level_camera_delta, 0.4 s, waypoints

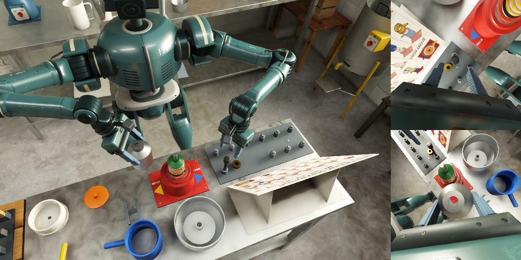R -176 678 430, 49 87 -6, -11 0 -99, 72. L 130 772 497, -10 99 -10, -72 0 69, 55. Base. Camera 926, 0 80 60, 100 -1 0

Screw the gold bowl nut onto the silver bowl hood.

R543460500500519499489 L548594517513481489496 B500500500
